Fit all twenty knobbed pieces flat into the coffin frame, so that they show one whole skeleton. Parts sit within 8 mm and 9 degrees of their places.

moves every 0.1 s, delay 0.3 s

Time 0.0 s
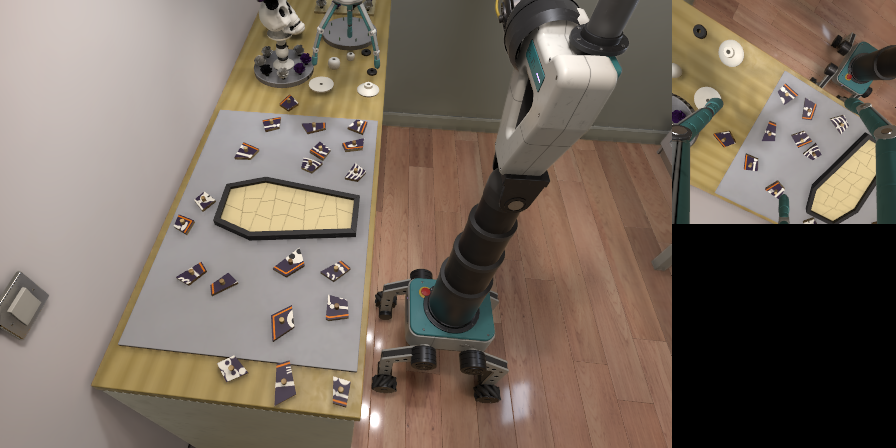C553 R504659515500600500490500401175t500404700i583548700m417548700e584565549

R501499499
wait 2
R502499501499501501500
R504499502498502501500
R505499504497502501500
R506500506497503501500
R506501506496503502500
R507503506495504502500
R508503505493504502500
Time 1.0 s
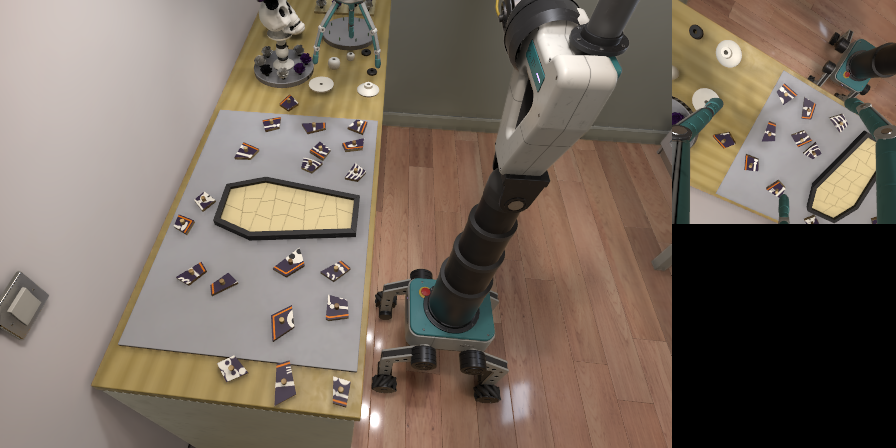C553 R505659516499600497488497401175t500404700i583548700m417548700e586567551

R508505504492504502500
R507507501491503502500
R506510497490502502500
R504511493489501503500e516547509
R502513488488500503500e511553507
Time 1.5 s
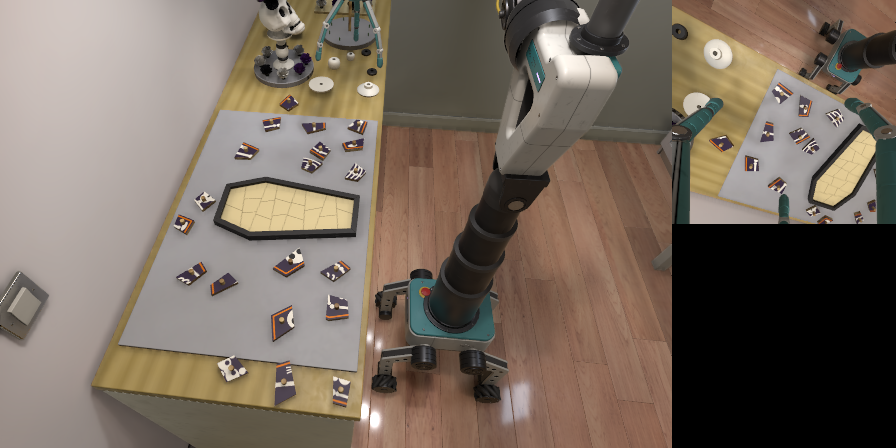C553 R508662519495599486482486403175t500404700i583548700m417548700e595581556

R499513481487499503500e507558506
R496514474486498503500e499565503
R492513467486496503500
R488512459486494503500
R483509451486491504500
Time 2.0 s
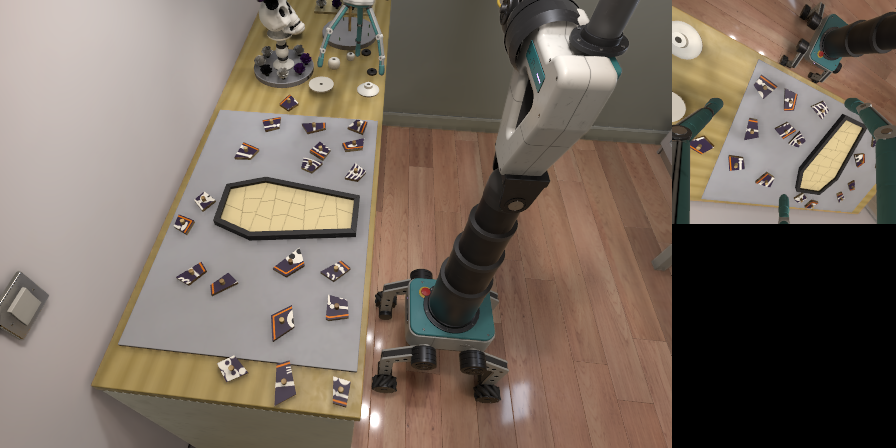C553 R508667512491595468483467407175t500404700i583548700m417548700e600603559

R479507445486489504500e467560487
R477504442487487505500e464549485
R475502443488486504500e458539483
R475501445491486504500e456529483
R473500447493486504500e454520483
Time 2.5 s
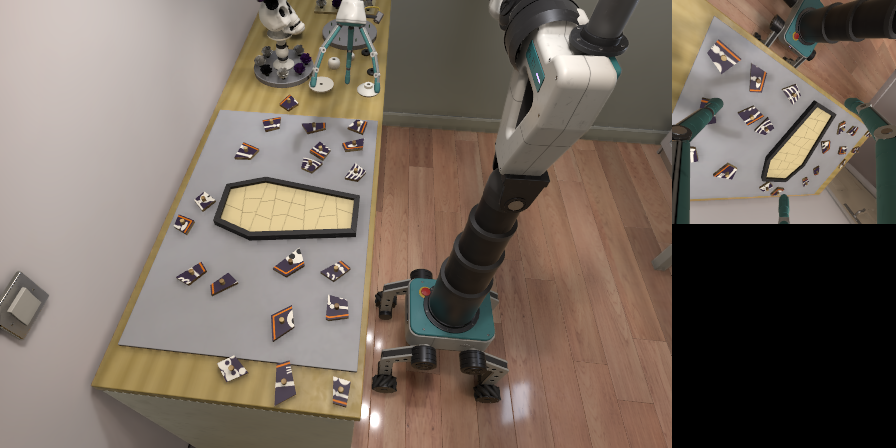C553 R501671491492585448497448415175t500404700i583548700m417548700e588631555

R474498447495485504500e452512482
R474496446497485504500e449505481
R476494445499484505500e447499479
R478493445501483505500e447491479
R480492446503483505500e447486477
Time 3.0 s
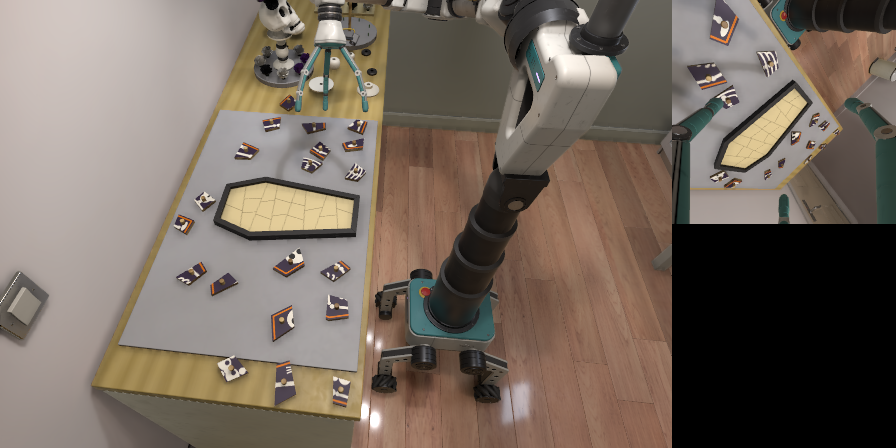C553 R490671468501579439518440422175t500404700i583548700m417548700e566641547

R482491448505483505500e448480476
R484490451506483506500e451476475
R485489455508484506500e454471475
R487489459509484507500e457467474
R488490464511485507500e460465473
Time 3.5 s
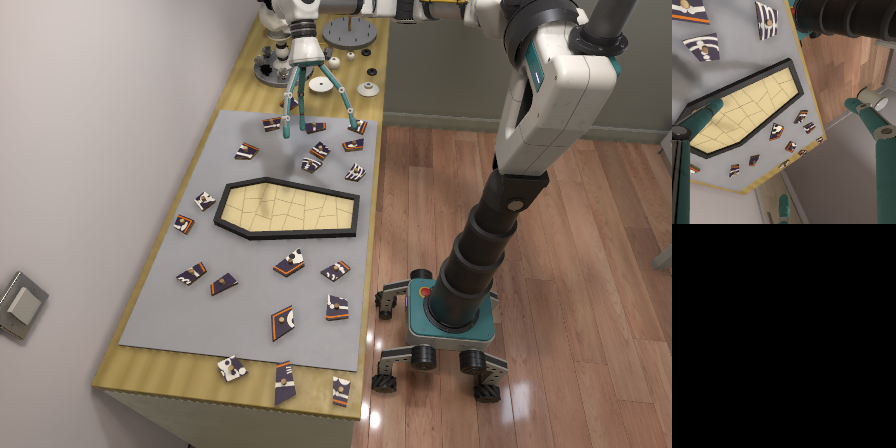C553 R482669447510582443539444427175t500404700i583548700m417548700e547637539

R489491469512486507500e465460475
R489491473513487507500e468458474
R489490478513489507500e472458474
R489490482513490507500e476459474
R489491487513491507500e481459477
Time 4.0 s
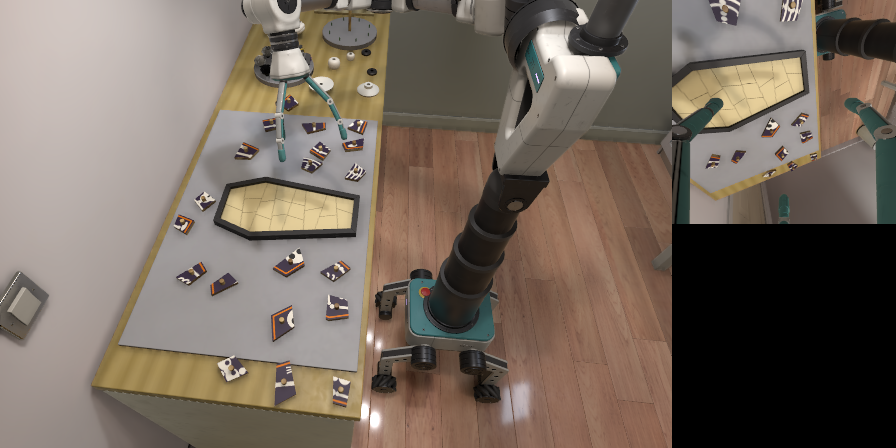C553 R476666433514590459560459431175t500404700i583548700m417548700e527623526

R489491491513492506500e485461479
R489490494513493506500e487463478
R489489496512494506500e490467480
R490490498511495506500e494468484
R491491500510496505500e496472486
